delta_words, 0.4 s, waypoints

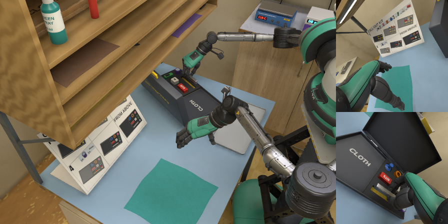R 111 963 1217, -10 98 15, -82 0 -57, 8, tips 15 35 124, 23 58 126, 7 59 125, -10 42 56, -22 42 51. L 100 825 671, 0 100 0, 100 0 -8, 96, tips 15 12 123, 21 -106 124, 4 -106 125, -13 -107 122, -28 -104 102. Base. Camera 1846, 0 71 70, 100 0 0

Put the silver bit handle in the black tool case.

R left 3 down 8 away 4 ccw 1 close 8t504524490i498487495m498489495r500500500l500500500 L right 0 tipaway 0 B500500500
